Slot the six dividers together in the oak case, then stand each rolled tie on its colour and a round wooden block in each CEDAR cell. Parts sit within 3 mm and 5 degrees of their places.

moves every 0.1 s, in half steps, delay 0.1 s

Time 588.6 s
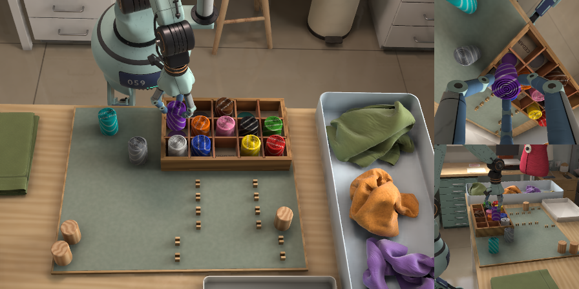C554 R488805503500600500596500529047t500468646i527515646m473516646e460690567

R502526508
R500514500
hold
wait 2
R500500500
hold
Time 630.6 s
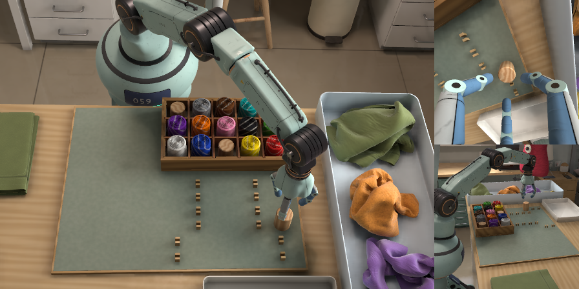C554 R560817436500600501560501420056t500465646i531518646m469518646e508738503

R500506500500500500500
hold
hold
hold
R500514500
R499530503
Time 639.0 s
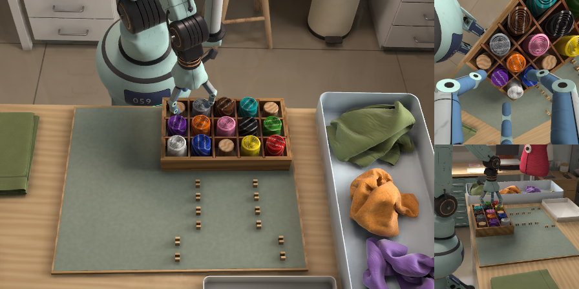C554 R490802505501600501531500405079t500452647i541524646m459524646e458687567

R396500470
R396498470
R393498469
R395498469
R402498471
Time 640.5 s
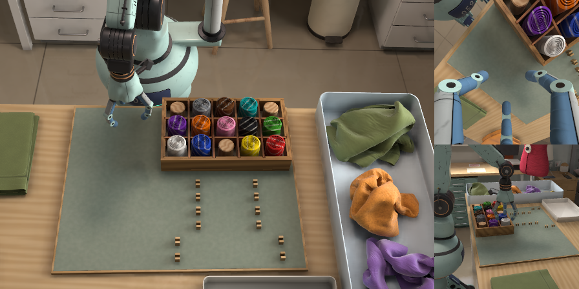C554 R460802495500600501538501408072t500456646i538522646m462522646e462687564

R604512517499468498500i496497500m504498500
R606512516499466498500t500504501i496498501m504498501
R609514518502464499500t500502500i497499500m502499500
R609514518502466499500t500507498i491495498m509495498
R609512518501466497500t500503499i497498499m503498499
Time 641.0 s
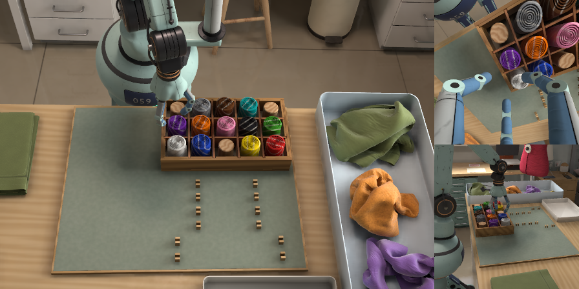C554 R488806500499600500565501424058t500463646i531518646m468519646e461687560

R609512518501466497500t500507499i492495498m508495498
R606512516501466497500t500498501i503502501m497502501
R606516516501466497500
R593526516501470497500
R575534512499476498500m498501501
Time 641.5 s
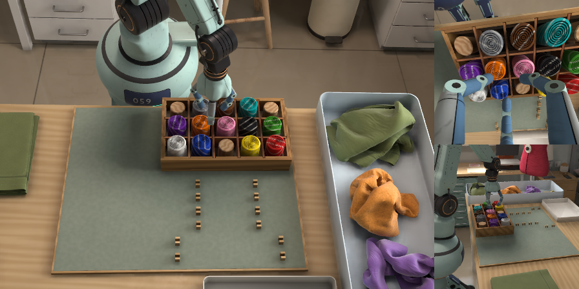C554 R516810505498600501585502448056t500464646i531518646m469518646e469690549

R544534507499486498500
R518528503
R503516501
R500506500
hold
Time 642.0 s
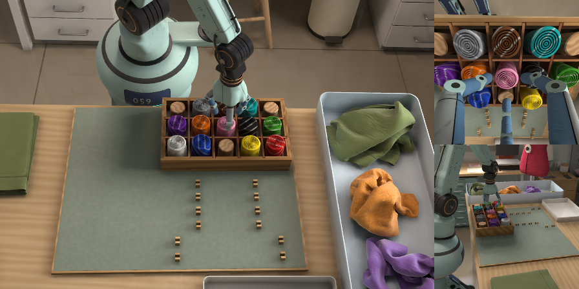C554 R522816505499600500588501453057t500464646i531518646m468518647e475692545

hold
hold
R500518500
R500534500501500497500
R501538497
R501530497t500505500i496498500m504497500
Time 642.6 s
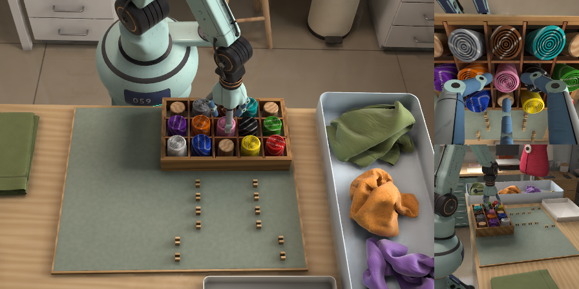C554 R522821505500600501588500453057t500464646i531518646m468518647e478693541

R500518500
Ri496497500m505498500
Rt500499500i496497500m504498500
R500502500t500503499i497498499m505498499
Rt500509497i490495496m510494496
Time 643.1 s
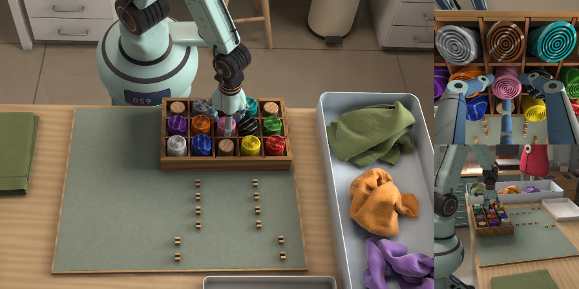C554 R523824505500600501588500453050t500467647i528516647m472517647e479694540

Rt500515496i485492494m516491494
Rt500514496i484492494m516490493
hold
Ri485491494
hold
R500498500
R500496500
R500492500
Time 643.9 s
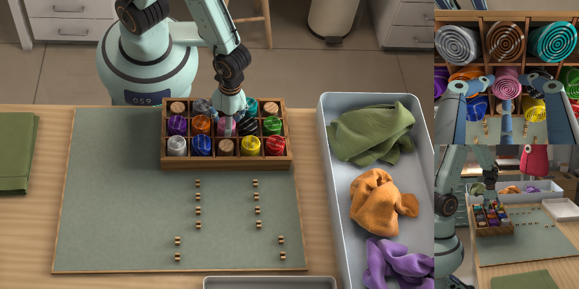C554 R523824505500600501588500453047t500469646i527516646m473516646e479694540

hold
hold
hold
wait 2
R497504503
R493508504499500503500t500509497i488494496m512492495
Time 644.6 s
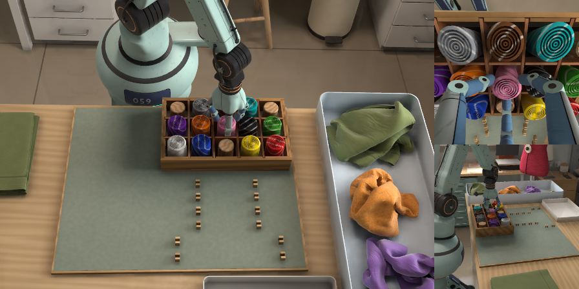C554 R522823506500600501588500453047t500469646i527516646m473516646e479694541

Rt500503499i496498499m504497499
R498500501t500499500i501500500m499501500
Rt500497500i503501500m498502500
Rt500497500i503502500m498502500
Ri502501500
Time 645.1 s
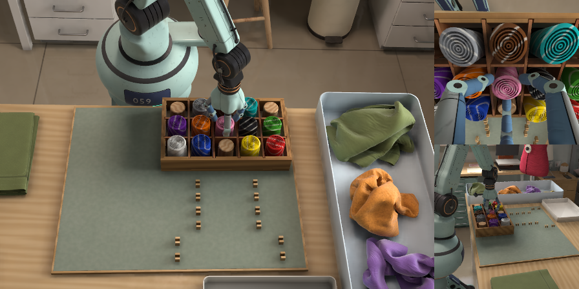C554 R521824506499600500588501453052t500466646i529517646m471517647e479694541

Rm498501500
Rt500499500
Ri501501500
hold
Rt500499500
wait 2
R500490500
R500478500
R499466503
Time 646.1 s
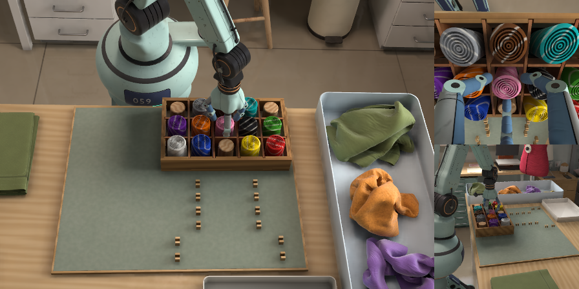C554 R522822506499600500588501453057t500463646i531518646m469518647e477693542

R501462502
R500466500
R500474500
R500486500
hold
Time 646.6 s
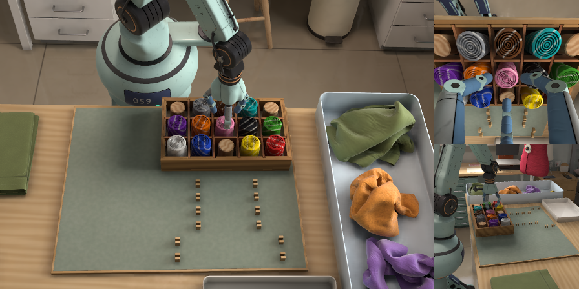C554 R521814506499600500588501453057t500463646i531518646m469518647e473691546

hold
B499499500
B493495500
B485490500
R497498503 B481487500
B485490500
